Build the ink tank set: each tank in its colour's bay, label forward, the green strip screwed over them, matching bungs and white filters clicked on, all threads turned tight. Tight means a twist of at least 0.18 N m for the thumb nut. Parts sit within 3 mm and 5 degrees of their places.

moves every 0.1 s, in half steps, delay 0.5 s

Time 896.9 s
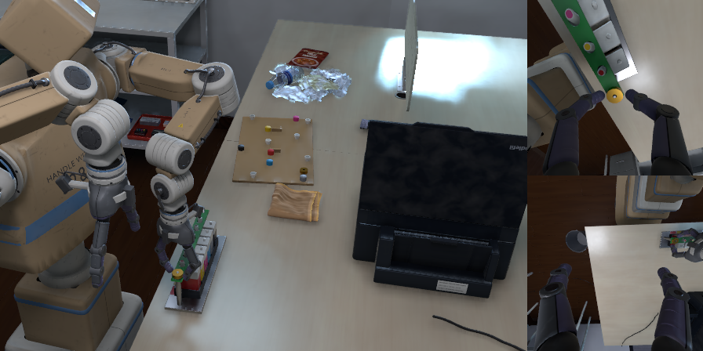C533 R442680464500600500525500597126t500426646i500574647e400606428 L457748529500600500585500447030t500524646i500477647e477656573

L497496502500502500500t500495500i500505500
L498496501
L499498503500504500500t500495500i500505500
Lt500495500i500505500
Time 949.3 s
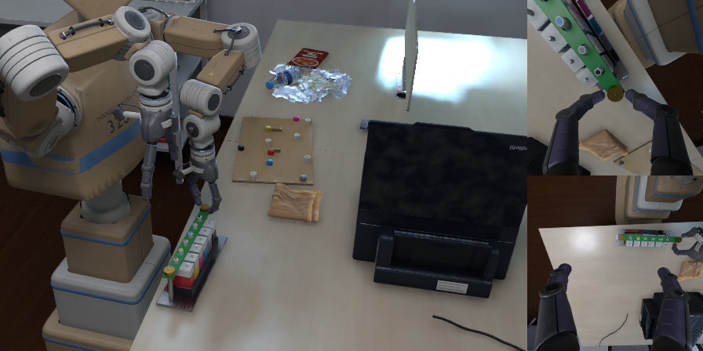C533 R453680524500600500525500597126t500426646i500574647e411606488 L467748592500600500430500572030t500523646i500477646e489657635

Lt500499500i500502500
L498498501500504500500t500495498i500506498
L498498501500512500500t500491496i500512495
L498498501498550501500t500487495i500517493
L498496501498592501500e496480498
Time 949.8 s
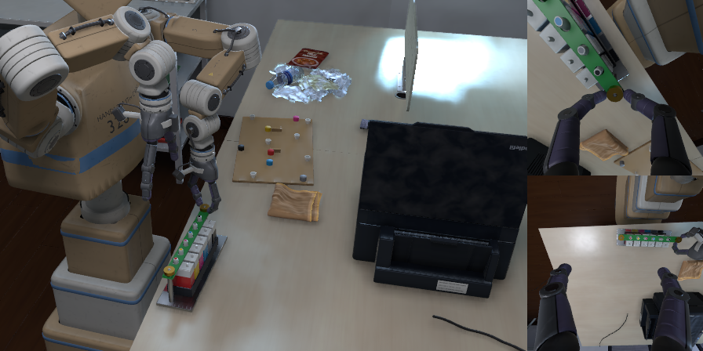C533 R453680524500600500525500597126t500426646i500574647e411606488 L467748592500600500431500572023t500520646i500480647e489657635

L499496503499614498500t500490497i500513496
L499496503499616498500t500489496i500515495
L499496503500618500500t500488496i500517494e494472494
L499498503500620500500t500487495i500518493
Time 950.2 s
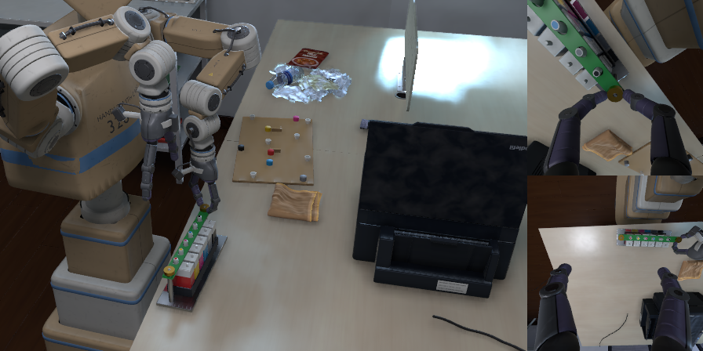C533 R453680524500600500525500597126t500426646i500574647e411606488 L467748592500600501437500578020t500519646i500482646e489657635

L499498503500620500500i500519493
L498496504500618500500
L498496504500620500500e489474490
L499498503500618500500
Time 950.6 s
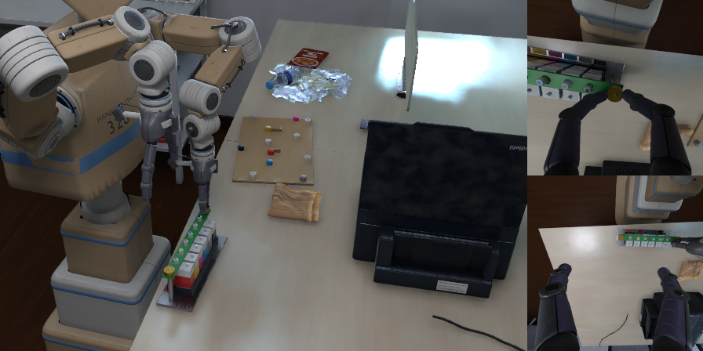C533 R453680524500600500525500597126t500426646i500574647e410606488 L467748592500600500513500599020t500518646i500482646e488653634

L499498503500620500500
L498498504499620498500
L498498504499620498500e495492496
L499496503500618500500
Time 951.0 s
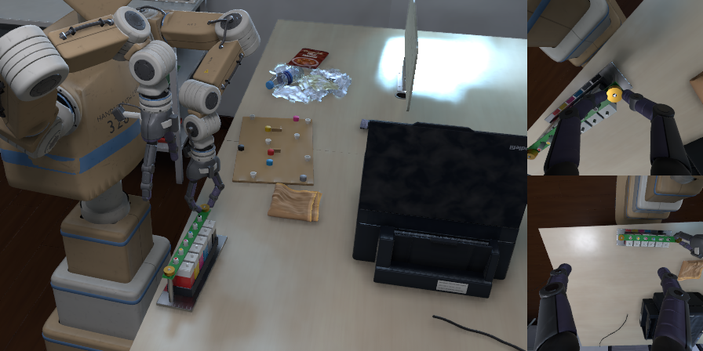C533 R453680524500600500525500597126t500426646i500574647e411606488 L467748592500600500584500554019t500518646i500482646e487648633

L499498503502620499500e499498498
L499498503499620498500
L499498503500618500500e500500500
L499498503500618500500e499500498
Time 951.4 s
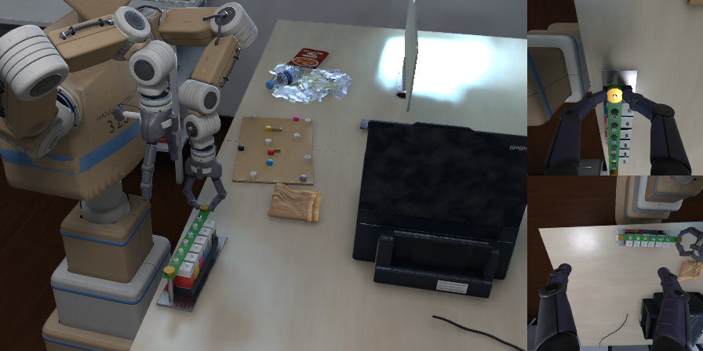C533 R453680524500600500525500597126t500426646i500574647e411606488 L467748592500600499596500470019t500518646i500482646e484643631

L499498503500618500500e504506502
L499498503499620498500
L499498503499620498500e501502502
L499496503500618500500e501502502
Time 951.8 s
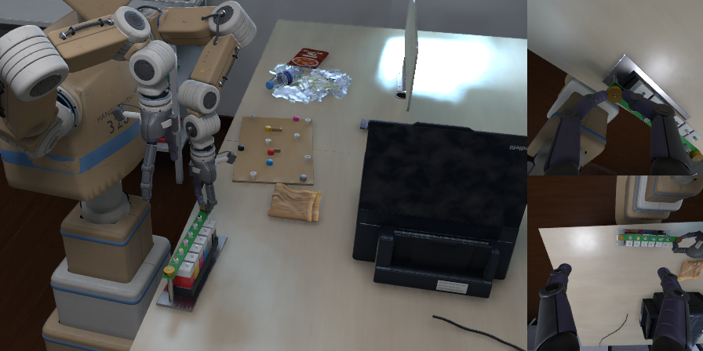C533 R453680524500600500525500597126t500426646i500574647e411606488 L467748592500600500539500408019t500518646i500482646e484642630

L499498503500616500500e505506504
L499498503500618500500
L499498503500618500500e499498498
L499498503500618500500e501502502
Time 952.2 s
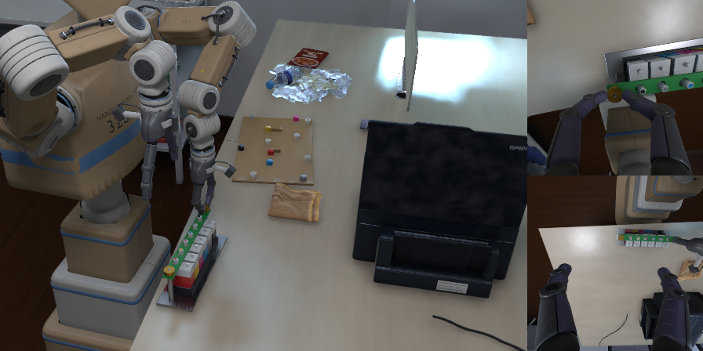C533 R453680524500600500525500597126t500426646i500574647e411606488 L467748592500600500454500411019t500518646i500482646e483642630

L499498503500620500500
L499498503500610500500
L499498503500570500500
L499498503500528500500
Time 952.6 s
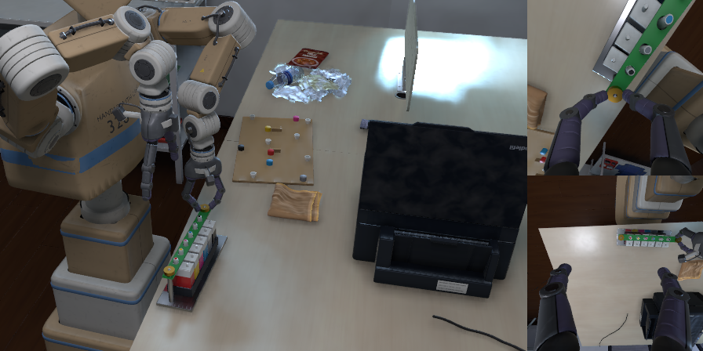C533 R453680524500600500525500597126t500426646i500574647e411606488 L467748592500600500403500476019t500518646i500482646e483642630

hold
hold
hold
hold
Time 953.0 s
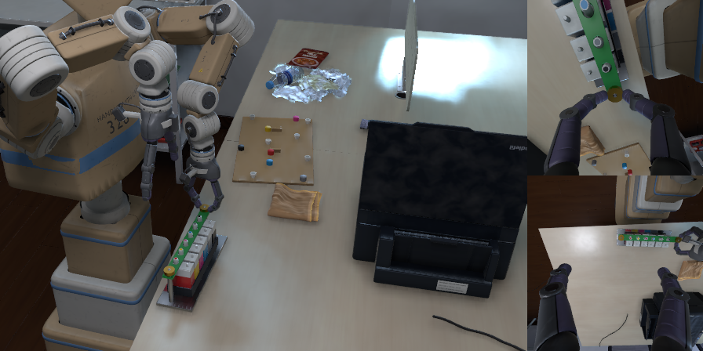C533 R453680524500600500525500597126t500426646i500574647e411606488 L467748592500600500416500554019t500518646i500482646e482640629

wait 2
L499496503500498500500t500493498i500509497
Lt500501500i500501500
L499498503500496500500t500502500i500498500
L499496503500488500500t500504500i500496500
L498492501498450501500
L498490501497408499500
